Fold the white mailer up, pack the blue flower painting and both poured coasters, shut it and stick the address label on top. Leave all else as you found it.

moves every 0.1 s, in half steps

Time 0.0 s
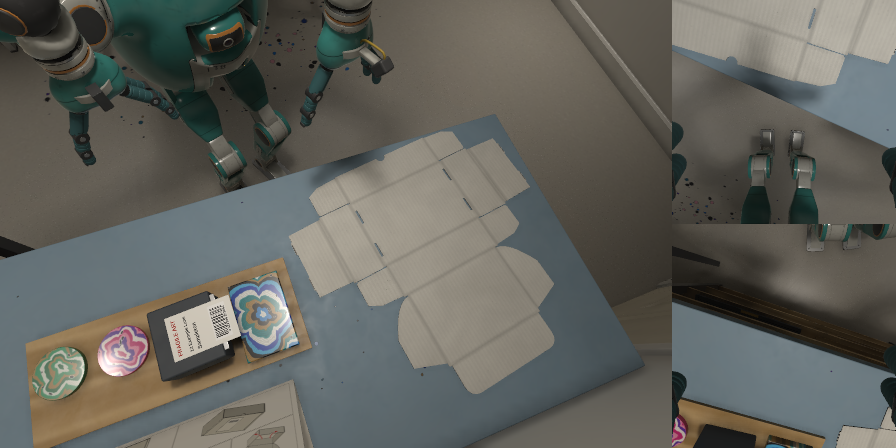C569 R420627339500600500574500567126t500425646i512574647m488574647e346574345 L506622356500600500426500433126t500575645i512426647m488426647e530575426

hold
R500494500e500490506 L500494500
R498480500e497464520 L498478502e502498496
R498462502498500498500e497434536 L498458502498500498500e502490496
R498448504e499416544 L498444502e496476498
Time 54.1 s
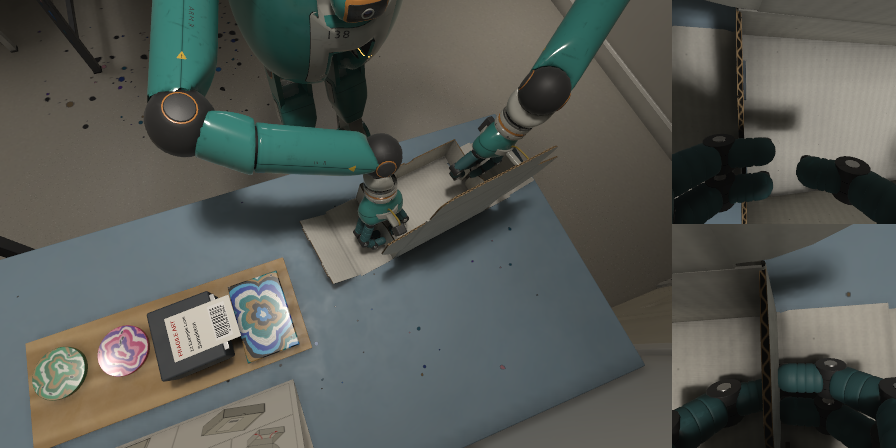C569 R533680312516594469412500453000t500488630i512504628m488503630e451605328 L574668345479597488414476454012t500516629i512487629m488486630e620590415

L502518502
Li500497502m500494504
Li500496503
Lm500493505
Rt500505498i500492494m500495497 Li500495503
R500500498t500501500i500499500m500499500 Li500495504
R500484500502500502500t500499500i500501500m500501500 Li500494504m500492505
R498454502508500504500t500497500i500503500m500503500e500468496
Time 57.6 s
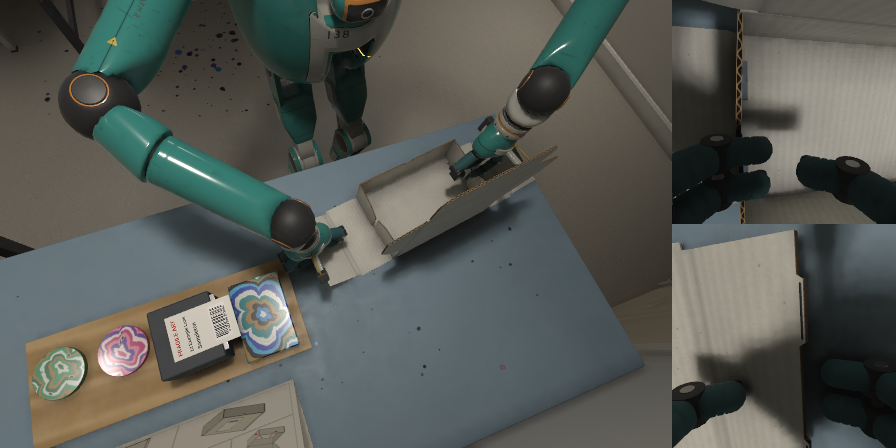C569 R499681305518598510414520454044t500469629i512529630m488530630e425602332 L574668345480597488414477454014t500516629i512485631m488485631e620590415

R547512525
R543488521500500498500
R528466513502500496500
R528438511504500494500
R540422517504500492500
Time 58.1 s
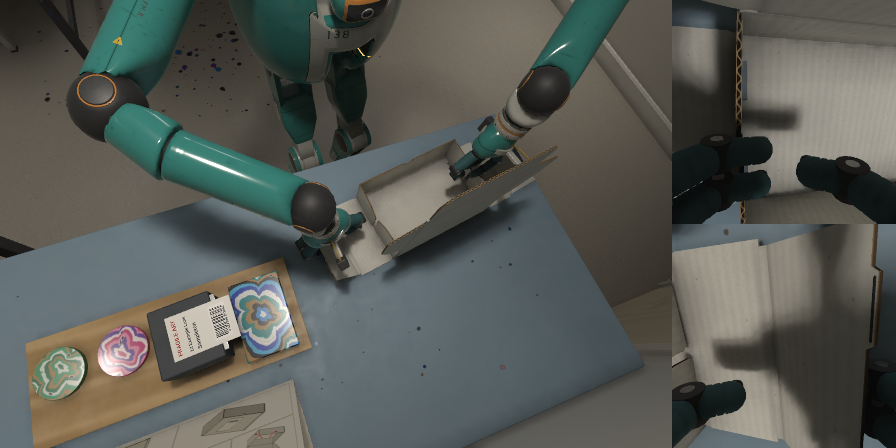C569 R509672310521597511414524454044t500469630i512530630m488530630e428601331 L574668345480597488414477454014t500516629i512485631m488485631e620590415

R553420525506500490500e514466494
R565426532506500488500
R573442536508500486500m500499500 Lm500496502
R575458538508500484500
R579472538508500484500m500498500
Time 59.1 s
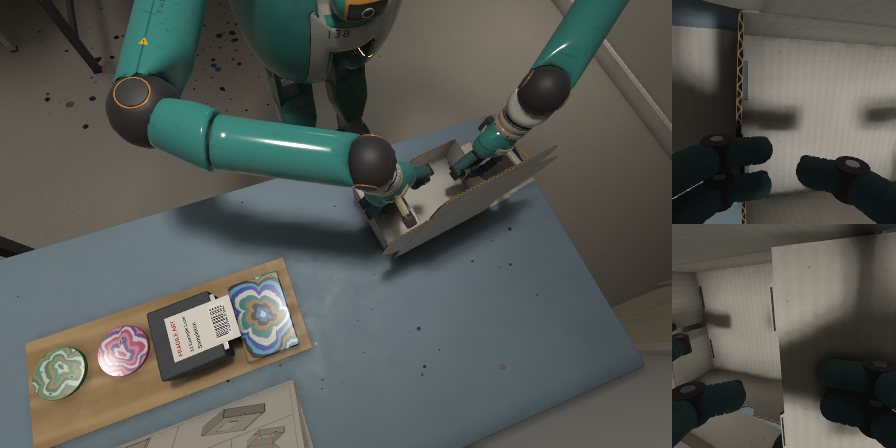C569 R537654325540589521421545458043t500469630i512529630m488529630e441600328 L574668345480597488414477454014t500516629i512485631m488485630e620590415

R415492452496500508500e440474506
R411504452496500510500e444482509
R411514454496500512500i500501500e448490511
R415510452496500510500m500501500e452488513
R413504452496500510500e454486515
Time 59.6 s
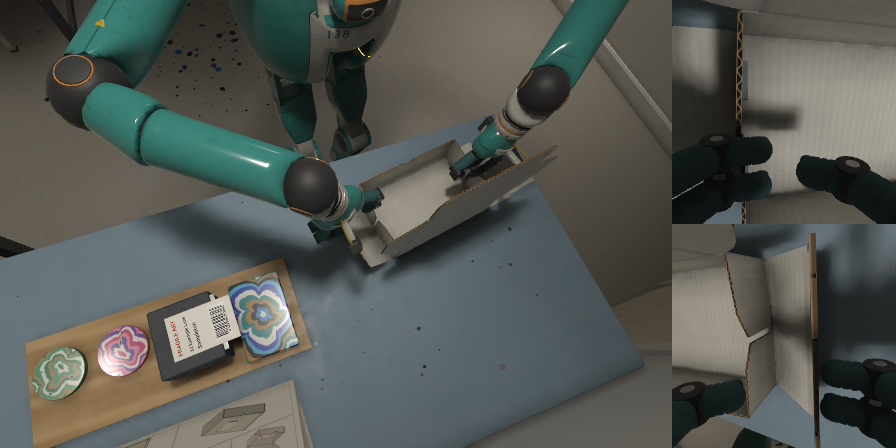C569 R513655312532593517418537456043t500469630i512529630m488529631e426595331 L574668345480597488414477454014t500516629i512485631m488486630e620590415

R413498452496498508500e454484517 Lm500495504
R415500452498500508500e460486515
R423512456498500508500e466492513
R451544473
R484570490500500500500
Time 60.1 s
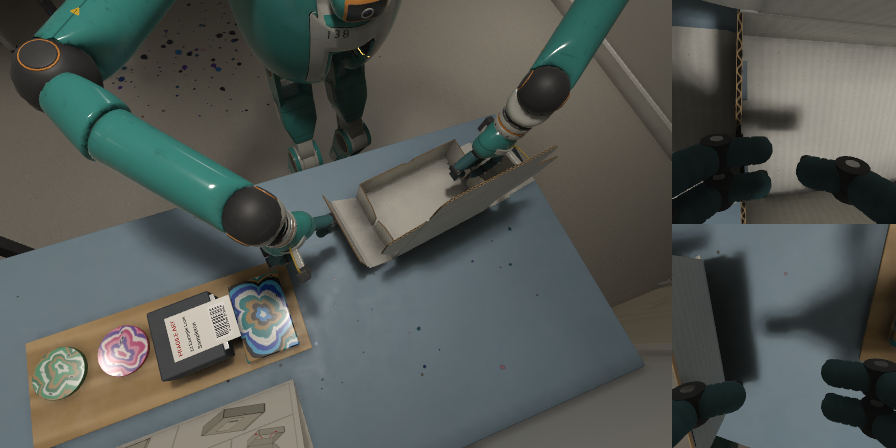C569 R494660303527595515416531455044t500469630i512529630m488530631e416593335 L574668345480597488414477454014t500516629i512485631m488485631e620590415

R528554513504500492500
R561516530506500486500
R577492538508500482500
R577486538511500480500 Lm500495503
R577484538510500482500
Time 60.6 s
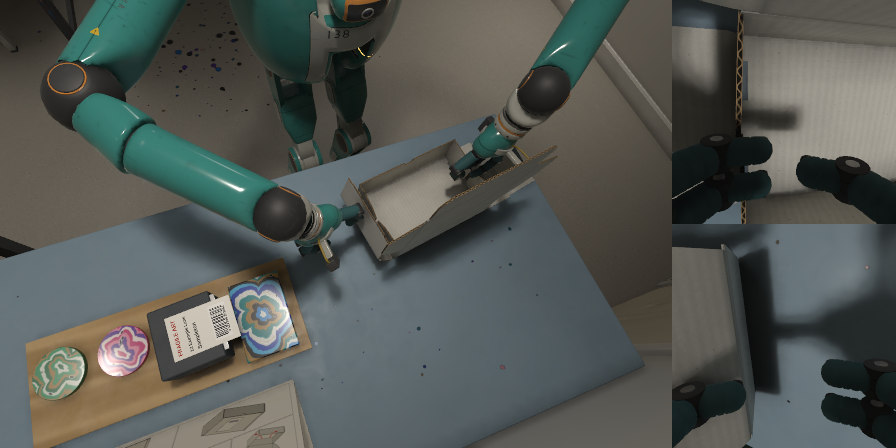C569 R511662311541589522422546458043t500469630i512529630m488530631e420600333 L574668345480597488414477454014t500516629i512485631m488485631e620590415

R577488538506500486500e530508491
R577494538500500488500
R575500536492500488500
R565512530484500494500
R553518521478502501500
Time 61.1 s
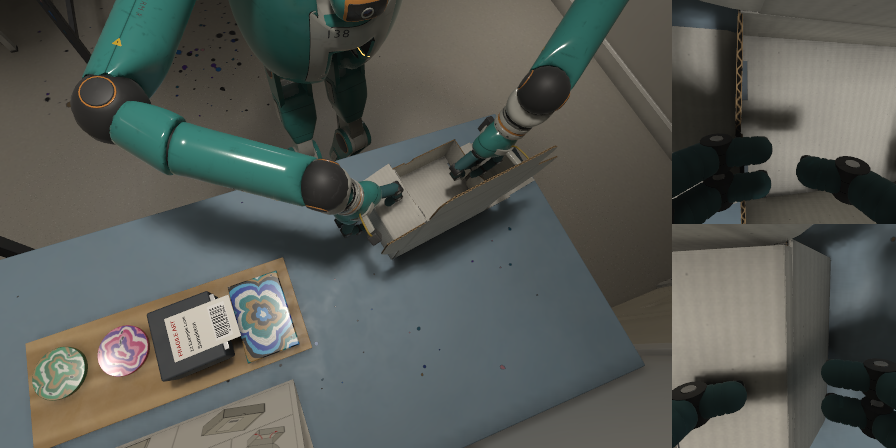C569 R530662321548586517426550455043t500470629i512529630m488530631e429602331 L574668345480597488414477454014t500516629i512485631m488485631e620590415

R538520515474504511500
R520520509473504521500
R510518502475506527500
R508520498475508527500
R506524496471508525500
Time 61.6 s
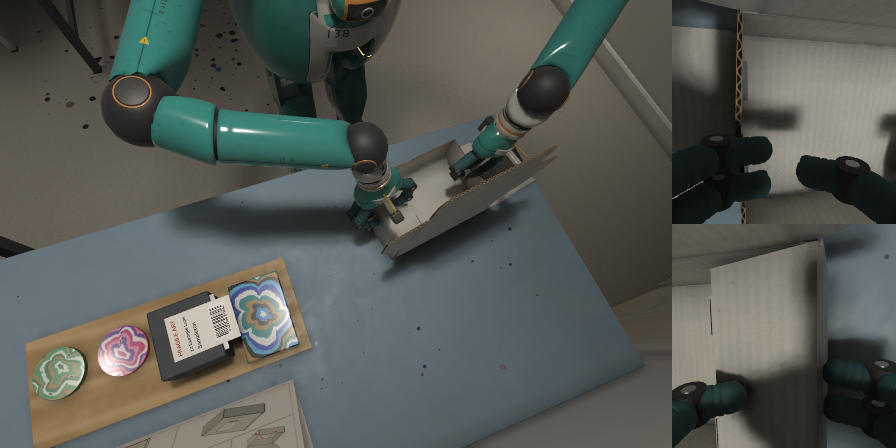C569 R534667322531595493417523450044t500470629i512530630m488530630e440599328 L574668345480597488414477454014t500516629i512485631m488485631e620590415

R506528494469508523500e552492495
R508530492469508519500t500499501
R508528492472508517500
R506520494482506512500
hold
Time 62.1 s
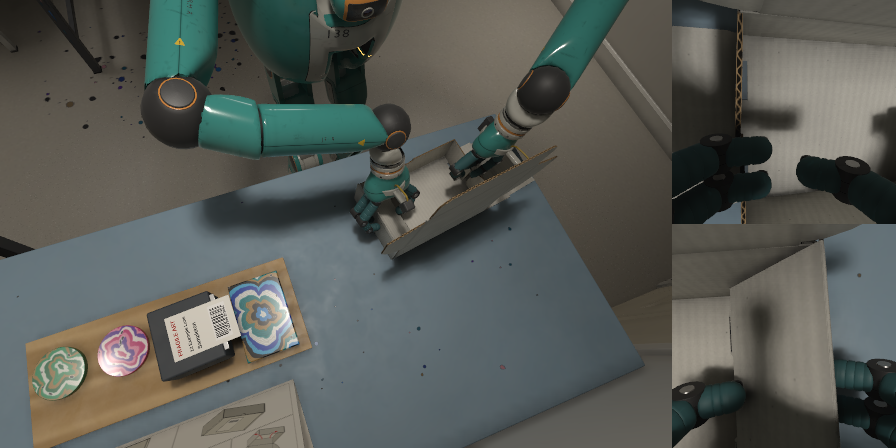C569 R535672321516594470412500453046t500469629i512531630m488531630e453599328 L574668345480597488414477454014t500516629i512485631m488485630e620590415

Rt500500501m500498500 Lm500494503
hold
R502506498500500500500t500504500i500497500m500497500
R502512496494500498500t500511497i500492498m500492498e494520502
R500518496490498496500t500517493i500487496m500487496e488540504
R500522496490498494500t500517493i500485495m500485495e484554508
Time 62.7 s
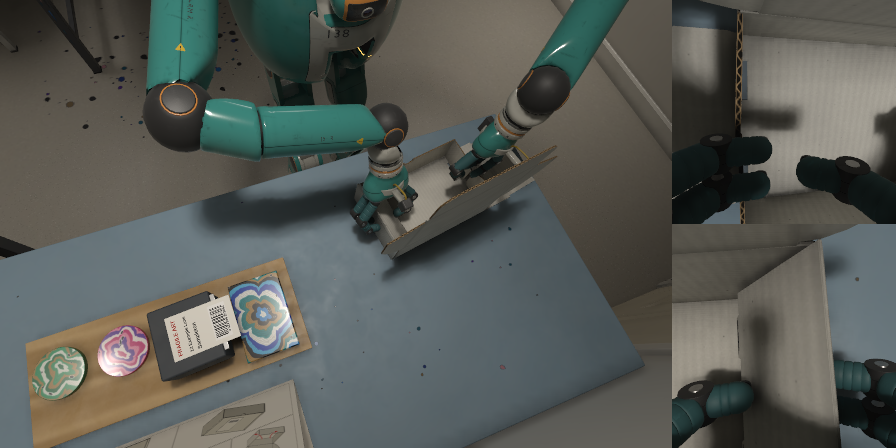C569 R534673320518592466412500453035t500476628i512528629m488529629e452603328 L574668345480597488414477454014t500516629i512485631m488485630e620590415

R500522496490500494500i500485496m500485496e482558510 Lm500495504
R502520498488500494500t500506499i500487497m500487497e484560514
R500520498484500494500t500505500i500489498e484560516
R500522498484500494500t500507499m500490499e486558518
R498522496484502494500t500508498i500490498m500490499e486556518 Li500496503
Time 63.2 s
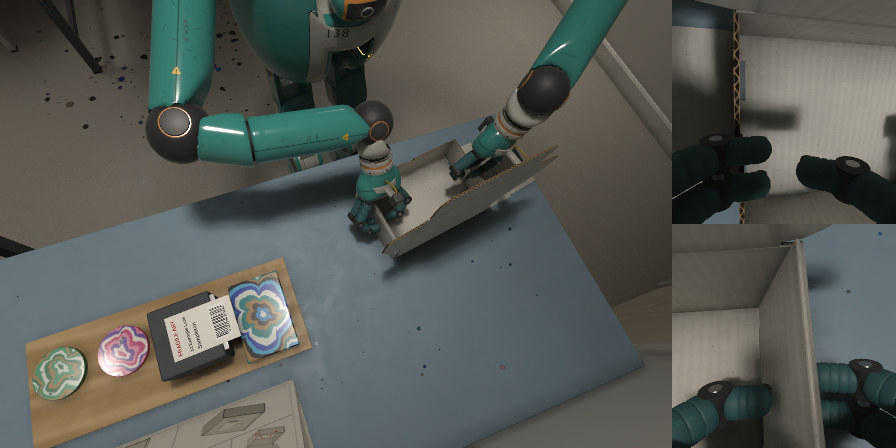C569 R533674318524585453412499453018t500485624i512520627m488521626e446616331 L574668345480597488414477454014t500516629i512485631m488485630e620590415

R498522494484502494500t500508498i500489498m500489499e486552518 Lm500495504
R496520492484502496500t500508498i500489498m500489498e486548518
R496518492484502498500t500508498e488542518 Lm500495504
R496518490486502498500t500509498i500489497m500489498e492538518
R496516490490502498500e492530514 Li500496502
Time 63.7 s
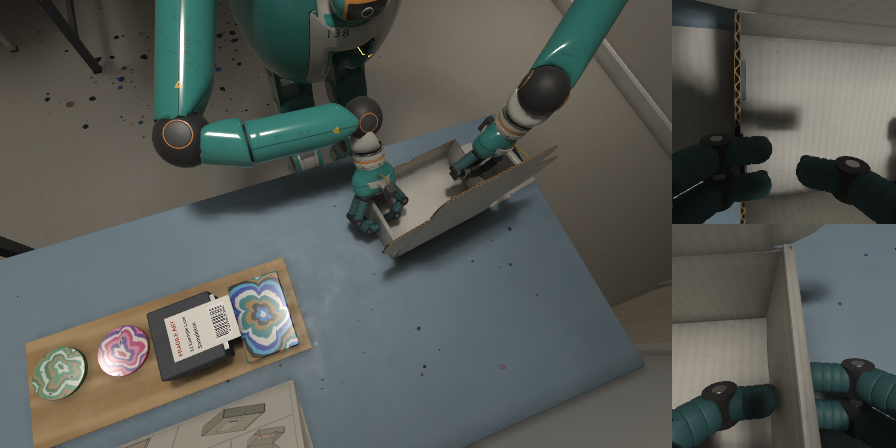C569 R533675318528576441411497455013t500487624i512517628m488517627e443627335 L574668345480597488414477454014t500516629i512485631m488485630e620590415

R494516488492502500500e494524512
R496516488494502500500t500510496i500489496m500489497e496520512
Re496518510
R496514490500502502500
Rt500511496i500490497m500490498
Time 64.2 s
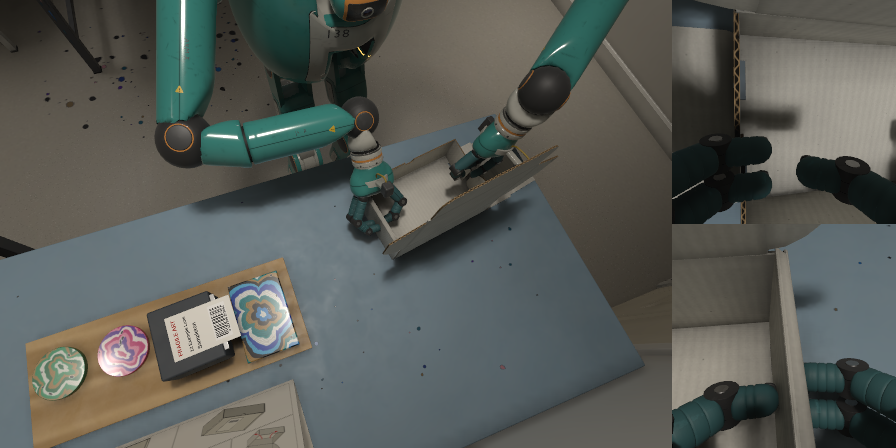C569 R532675317529573437410497455009t500488625i512514628m488515627e442631337 L574668345480597488414477454014t500516629i512485631m488486630e620590415

R498514492
Lm500494504
R498516492
R498520490494500500500t500507496i500493497m500493498e494520512
R498526492488500496500t500505498i500494498m500495499e489534520 Lm500493505
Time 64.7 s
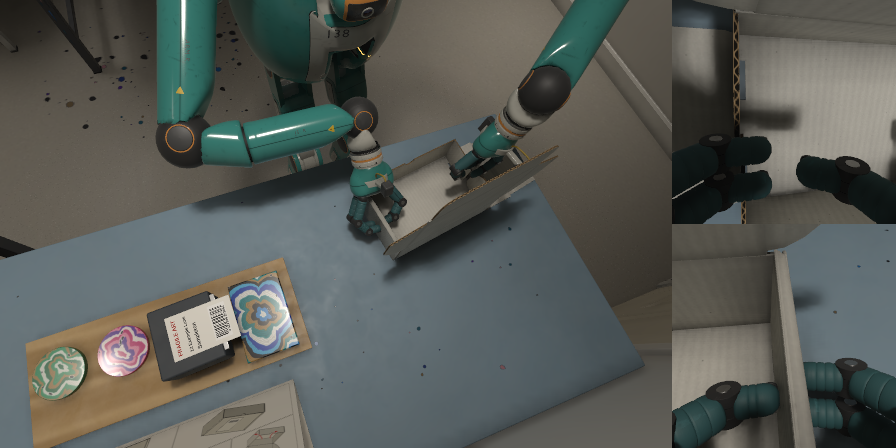C569 R532675317530570435410497456008t500489625i512514628m488515627e442632338 L574668345480597488414477454014t500516629i512485631m488486630e620590415

R496530494486502494500t500504499i500496499m500496500e487538524
R496536496488502496500t500502501e489538524 Li500497502
R496536496492500498500i500497500m500497500e491534524
R496540496t500501501e489534524 Li500498502
R496542498m500497500e489534524 Lm500493504
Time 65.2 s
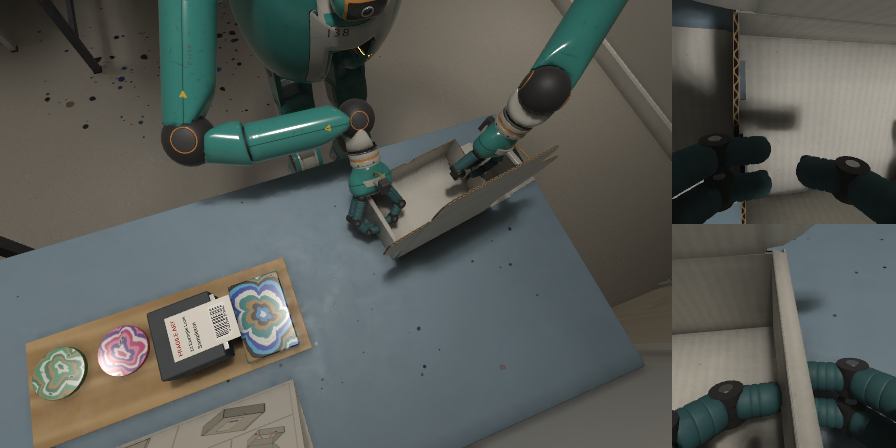C569 R533676316531565431410497457007t500491626i512515629m488515628e441638342 L574668345480597488414477454014t500516629i512484631m488485631e619590415

R496542496494498498500i500497499e487532522
Re485526520
Rt500499500i500497499
Rm500497499
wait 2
R494536496
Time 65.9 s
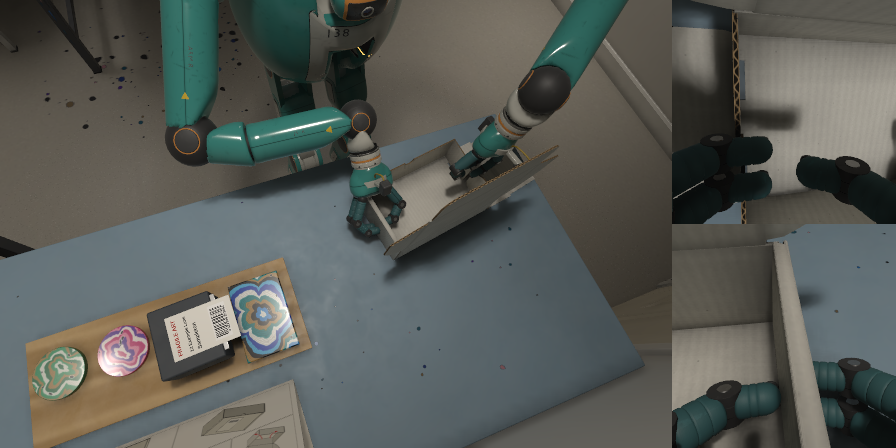C569 R533677316530567432410496457010t500489626i512516629m488516629e441640344 L574668345480597488414477454014t500516629i512485631m488486630e620590415

R494538496e479528523
Re479530523 Lm500492504
hold
Lm500492505
hold
hold
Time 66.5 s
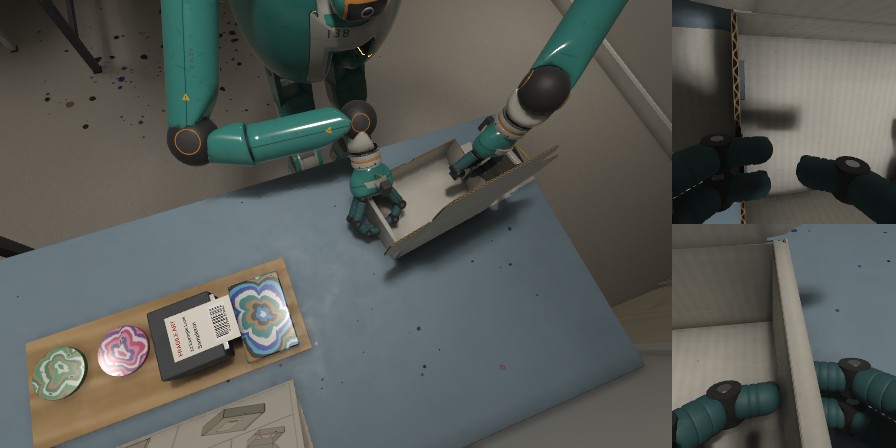C569 R533677316530567432410496457010t500489626i512516629m488516629e441642345 L574668345480597488414477454014t500516629i512485631m488485630e620590415

R494528496496496496500
R494518496502494496500e476512513 L502514500
R494508494502492494500m500496499e474514515 L502494500
R494502494502492494500e474508513 L500472500
R496500496502492496500 L498472498i500498501m500497501
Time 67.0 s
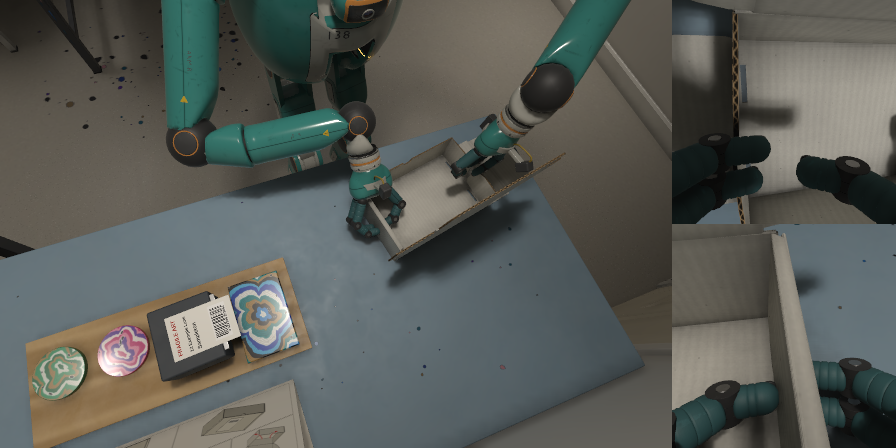C569 R533677316531570436411499455011t500489627i512516630m488517630e440644346 L574666345480597489414477454018t500516629i512483632m488479635e620589415

Rt500502500i500496499m500495499 L500488500i500500499m500504497
Li500502498m500506496
L500506502
Rt500503499i500497499m500495498 Lm500503498
L500506500502500502500m500502499
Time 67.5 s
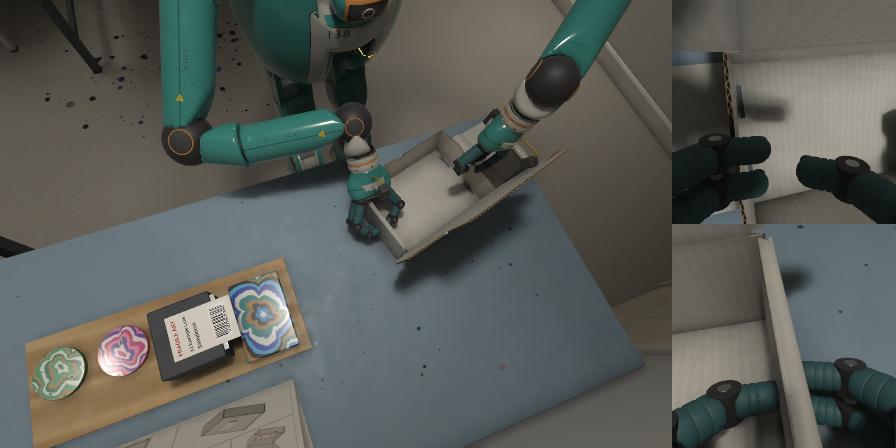C569 R532676316533569436412499453008t500489627i512514630m488515630e438643346 L574663345479597488414476454015t500516629i512484631m488484631e620587416

R496508502m500495498
R496510504t500503499i500497499m500495498
Rm500495498
hold
Rm500494498
hold
R498508502502500500500t500504498i500496499m500493497
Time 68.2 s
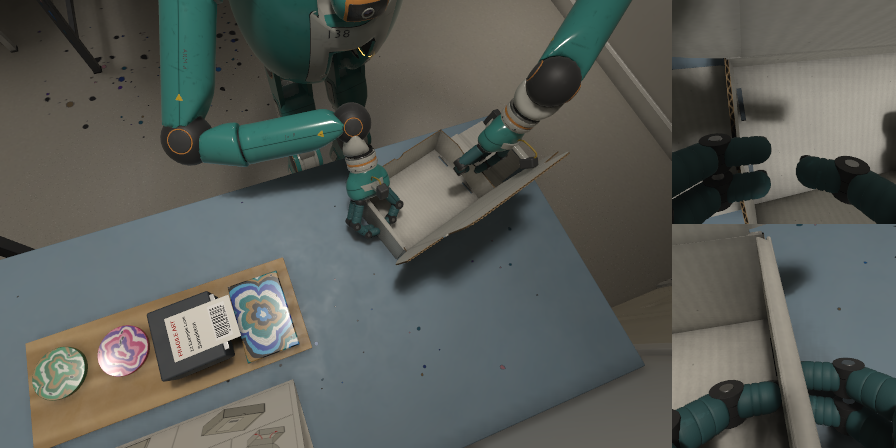C569 R532677316533569436412499453006t500490627i512513630m488514631e438643346 L574663345479597488415476454014t500516629i512484631m488485631e620588416

R498506502504504506500t500509494i500491496m500489494e512516508
R498506502506506510500t500513491i500488494m500486492e524524515
R498506502506504508500
Rm500486492
hold
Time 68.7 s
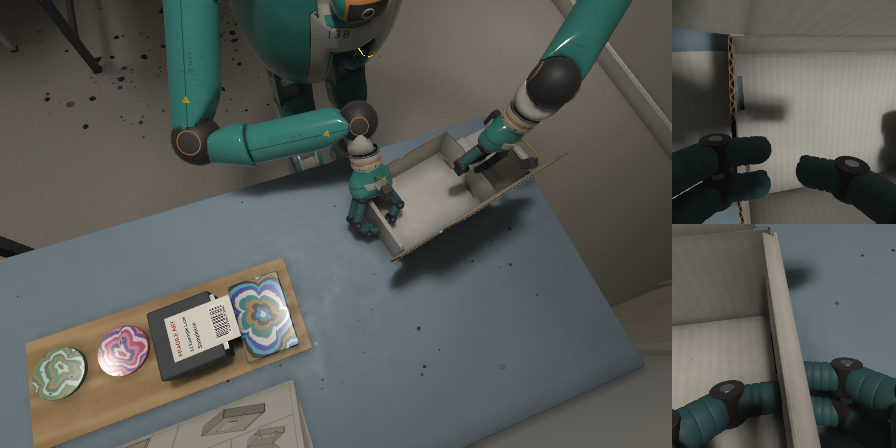C569 R532677316528573438411496455005t500491627i512512630m488513630e441646348 L574664345479597489415476454014t500516629i512484631m488485631e620588416

Rt500513491 L498504500
Ri500489495
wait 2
R498512498498496492500t500510494i500491497m500489494e479520519
R498516498494490484500t500508496i500493498m500490495e461534537
R498522500490492484500t500507496i500494498m500491495e465536541
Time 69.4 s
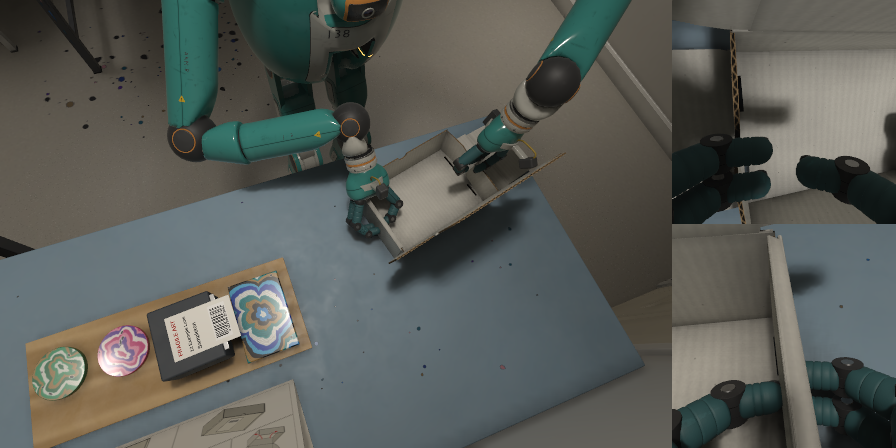C569 R532677316534570437412501452005t500491627i512513630m488513630e438649351 L574664345479597489415476454014t500516629i512485630m488485631e620588416

R498530500488494490500t500505498i500493497m500493497e473534539
R496536498488496490500t500504498i500493497m500493497e475532537
R494538498488496490500t500503498i500494497e473530537 Li500499501
R494540498m500493498e471530537
R494542498t500502499i500494498e471528537
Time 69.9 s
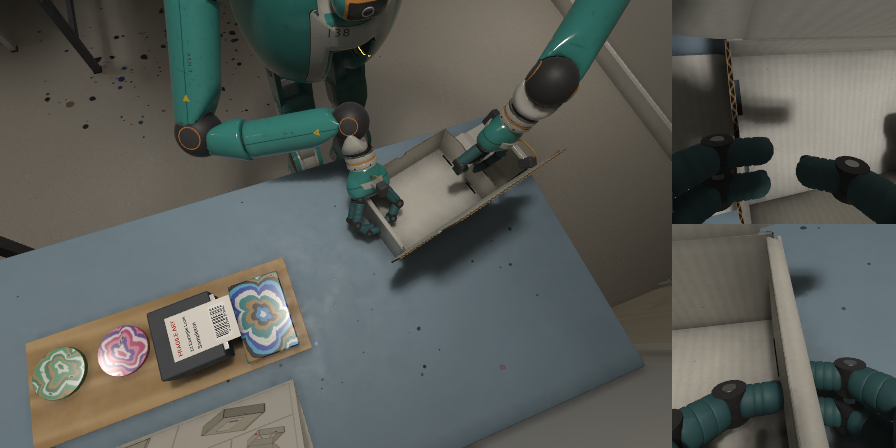C569 R533677317535567435412500453005t500492627i512514630m488515630e438654356 L574664346479597489415476454013t500516629i512486630m488485631e620588416

Rm500494498e469524531
Li500498502
Ri500494498
hold
Rm500493498
Rt500501500
R494536496
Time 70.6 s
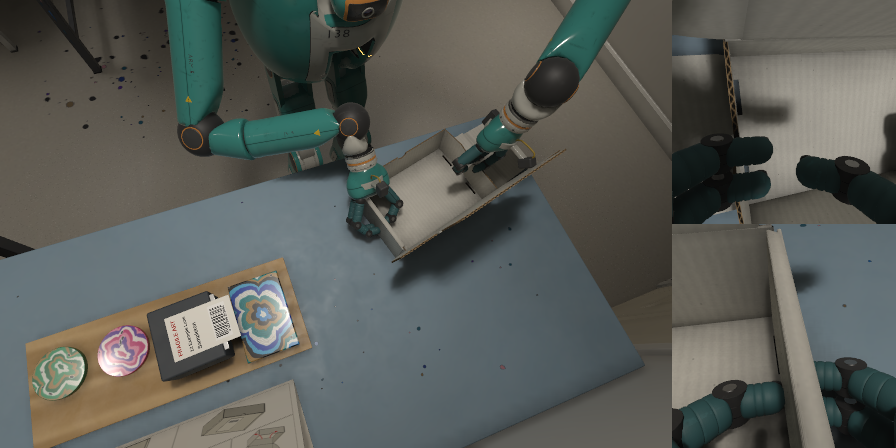C569 R533678317535567434412499453005t500492627i512514630m488515630e439656358 L574664346479597489415476454014t500516629i512485631m488485631e620588416

R494540496
R494542496e465520535
R494544496 Li500498501
hold
hold
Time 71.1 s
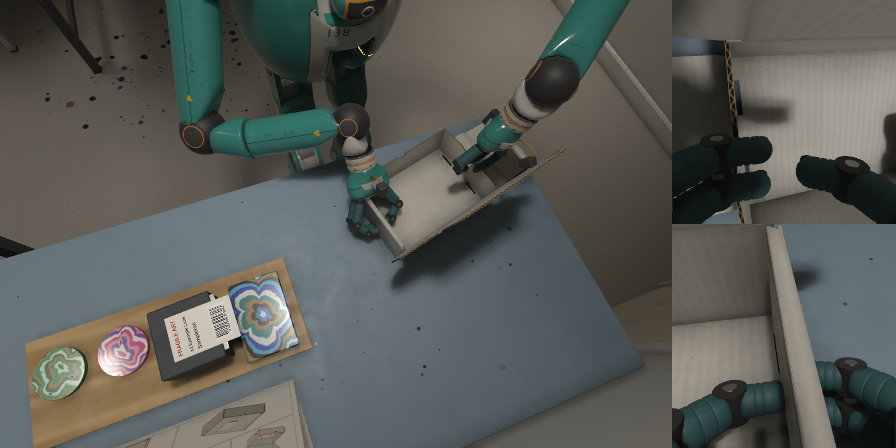C569 R533678317535567435412499453006t500492627i512514630m488515630e439657359 L574664346479597489415476454014t500516629i512485631m488485631e620588416

hold
hold
R494532494496496490500
R494522494500496494500
R496512494500498496500
R496504494500498496500
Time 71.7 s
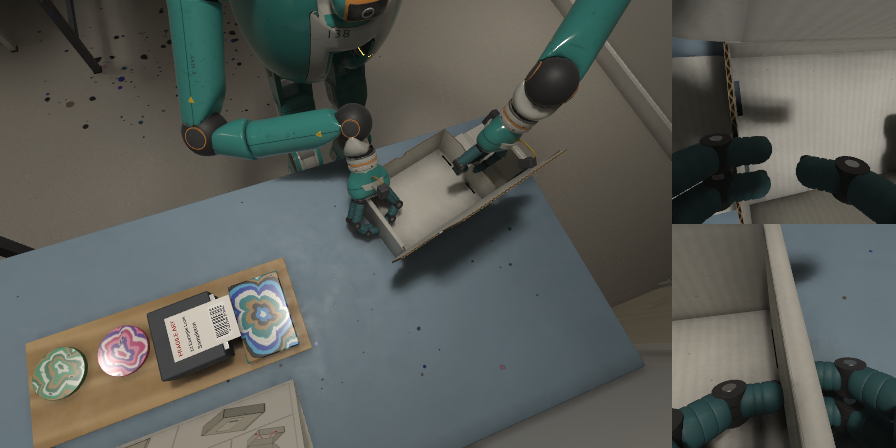C569 R532679317532570436411499454006t500492627i512514630m488515631e440657359 L574664346479597489415476454014t500516629i512485631m488485631e620588416

R498502494500498496500
Ri500495498m500494497
hold
Li500501500
hold
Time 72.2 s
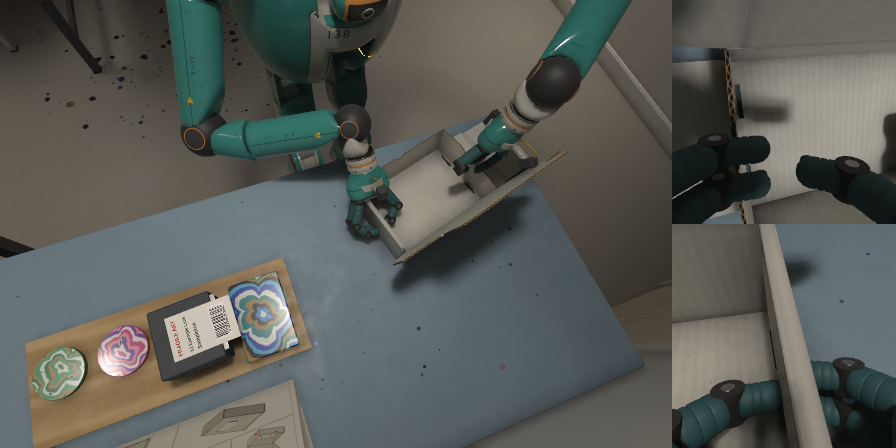C569 R532679316533570436411499454006t500491628i512513631m488515631e440656359 L574663345479597488415476454014t500516629i512484631m488485631e620588416

Li500501499
hold
R500502500
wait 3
R496502500 L499496520t500509501i500491500m500492500
R490502498500502500500 L503486538502498498500t500515500i500485500m500485500
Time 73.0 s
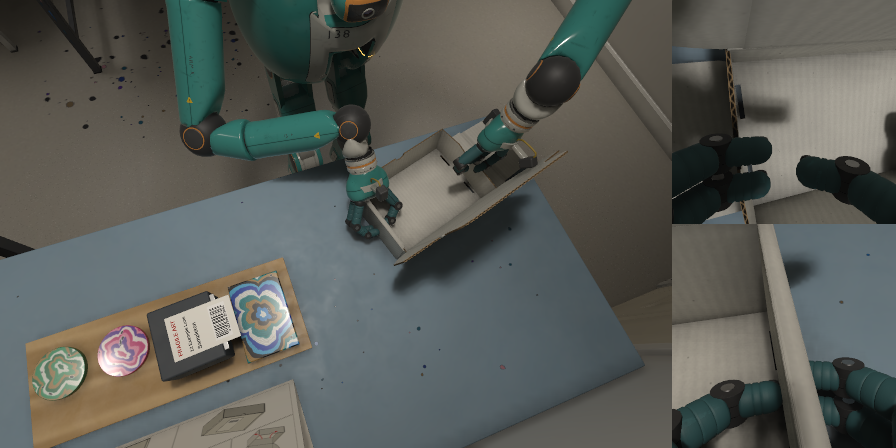C569 R532679316533570436412500453006t500491628i512513631m488515631e439656359 L574663347479597489415476454016t500517629i512484631m488484631e621587417

R484502494500506500500 L537484551504496494500t500514500
R478504491500508498500 L573494554508494490500
R474504489500508498500e482498500 L591512552508494488500
R474502489502508500500 L587532546506494490500
R480502491502508500500 L575554536504498496500
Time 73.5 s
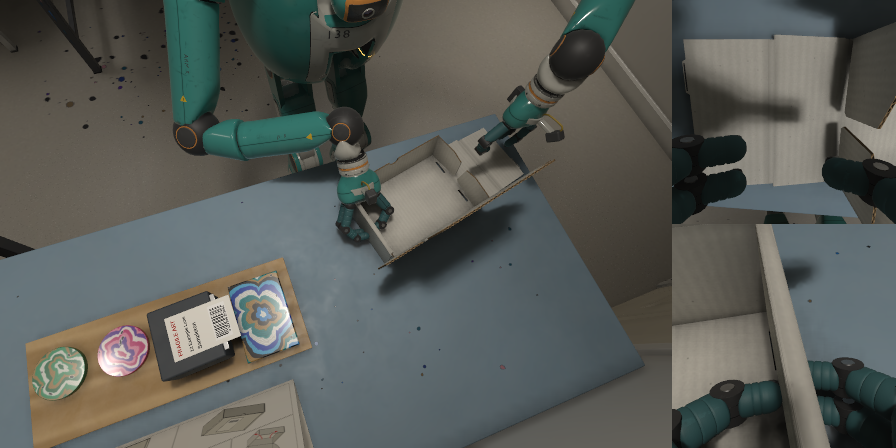C569 R526679313529570434409500459006t500491628i512513631m488515631e436656359 L592664360487599492415485449044t500531629i512470631m488470631e628584430

R488502494 L561564526e513522526
R494502498 L538548515500502500500
hold
hold
L498500500
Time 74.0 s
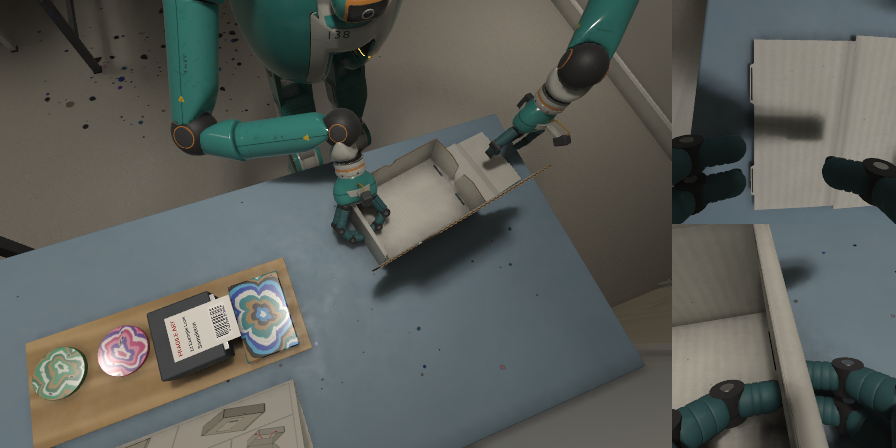C569 R524679313528570434408500461006t500491628i512513631m488515631e435656359 L600672364488599493415485449044t500531629i512470631m488470631e630587434

hold
hold
L500502500
R500500500
Rt500503498i500496498
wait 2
L488516496
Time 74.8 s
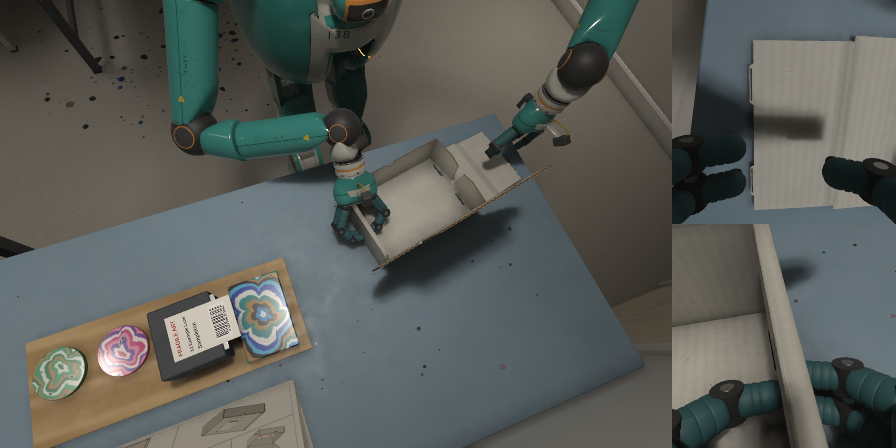C569 R524679313528570434408500461006t500491628i512513631m488515631e435656359 L600672364488599493415486449044t500531629i512470631m488470631e630587434

L476532489
L472540487
L474538489
L484536494500498498500
L496532498
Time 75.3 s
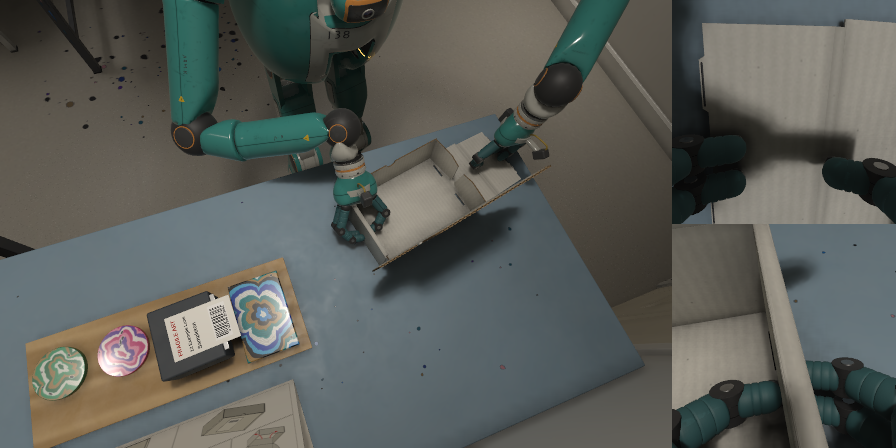C569 R524679313528570434408500461006t500491628i512513631m488515631e435656359 L594682361488599493415486449044t500531629i512470631m488470631e628593428

L500520500
R500500500502500500500 L500512502
R502502500514500506500
R502500500524500513500 Li500499502m500499502
R500500500520494513500
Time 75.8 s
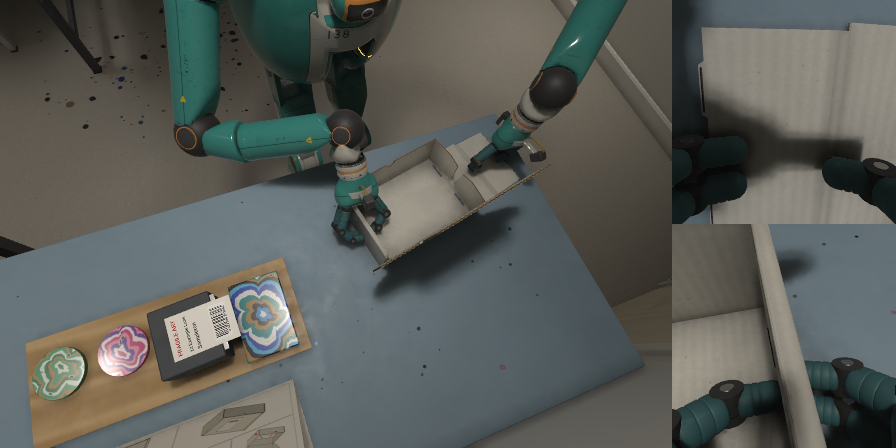C569 R524679313524576439408499461006t500491628i512513630m488515632e438655357 L594683361489599493415487448043t500531629i512471629m488471629e627594427

R498500500510488506500 Li500498502
R498500498502486504500 Lm500498503
R496500498500486502500 Li500498503
R498500498500490500500 Li500497503
Rm500496498 Lm500498504
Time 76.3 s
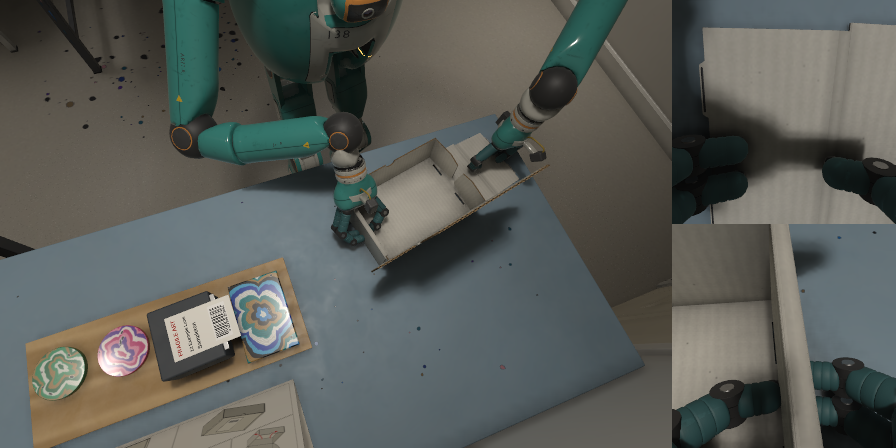C569 R524679313527579444412496452005t500491628i512513630m488513631e436653355 L594683361489599493415487448043t500531629i512471630m488471629e627594427

Li500497503m500497504
hold
Li500496503
R500502498502492492500
R500502498504488486500e464494503 Lm500497503
R498502498504490486500t500503498 Lm500496503
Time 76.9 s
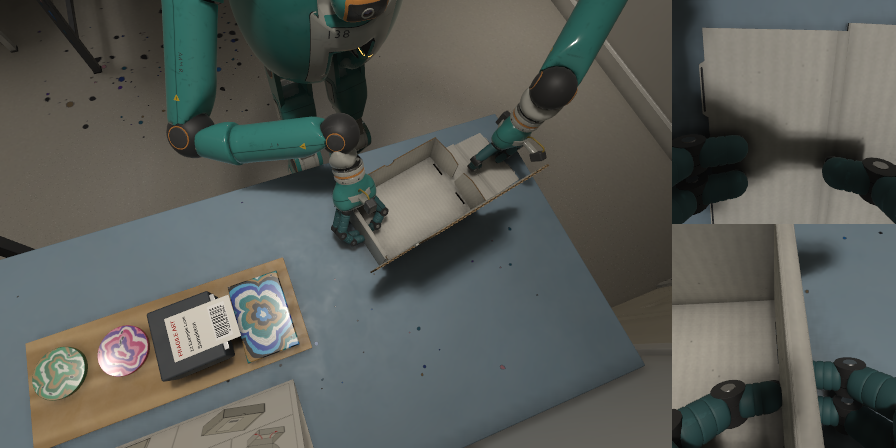C569 R524679313531579446414499450006t500491627i512514631m488514632e434653355 L594683361489599493415487449043t500531629i512471631m488471630e627593427

Rm500495497
R498504496500494494500 Li500495502
hold
R498504496498494496500t500502498i500495498m500495497
R500504496496500502500t500501499i500498499m500498499 Lm500495503
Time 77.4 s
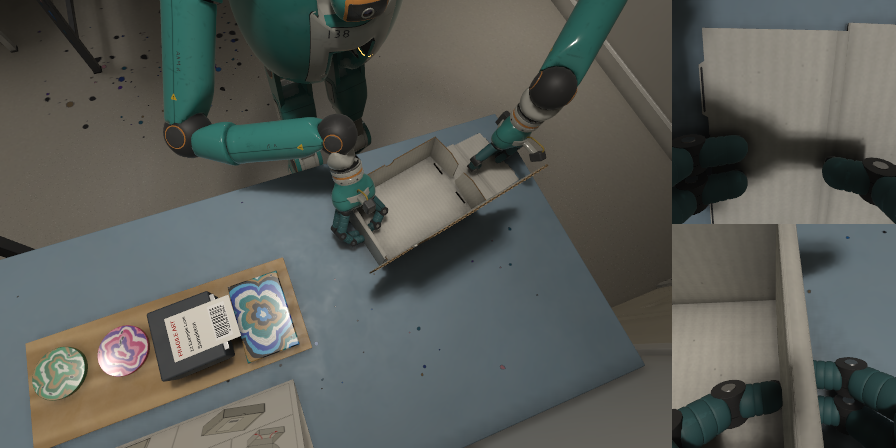C569 R524679313531579447414499449006t500491627i512515631m488515632e434652355 L594683361489599493415487449043t500531629i512471630m488471630e627593427

R500504498496504508500t500499500i500501500m500501500 L502506502i500494503m500495504
R502502500500502504500t500497500i500502500m500503500 L498470500
R504502502504498498500t500496500i500504500m500504500 L490428498
R506500502504496496500t500495501i500505500m500505500 L468406485500500498500i500501499m500500499
R504502502504496498500t500490501i500506499m500505499 L443418475504500494500i500504498m500503497
